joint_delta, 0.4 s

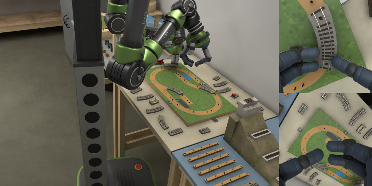R joints -40 -22 142 -38 -101 -124, 304 -120 1128, 1 0 -100, -87 50 0, 5, tips 0 -11 129, 12 10 131, -12 10 131. L joints 6 -15 97 -41 -67 -103, 374 322 892, 1 2 -100, 32 95 2, 17, tips 0 17 129, 12 -16 131, -12 -16 131. Torso joints 831. Base. Camera -113 -1082 1663, 17 82 -55, 98 -17 4

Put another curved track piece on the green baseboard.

Rt500499500i500500500m500500500 L498498497501504502485t500494496i500506497m500506497 B500500500
